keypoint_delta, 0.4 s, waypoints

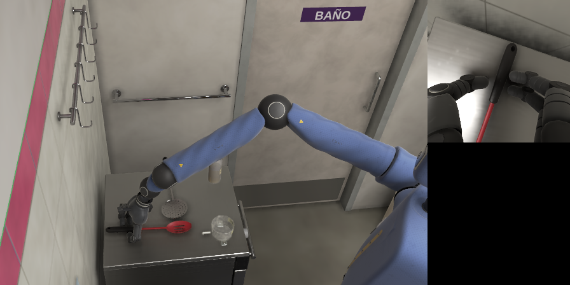R -245 1466 1068, -37 93 -2, -35 -12 93, 36, tips 0 -30 158, 15 28 160, -15 28 160. Camera 1473, 4 68 73, 100 -6 0

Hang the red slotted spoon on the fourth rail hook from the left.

R500500499497499509503501492t500505500i500495500m500495500
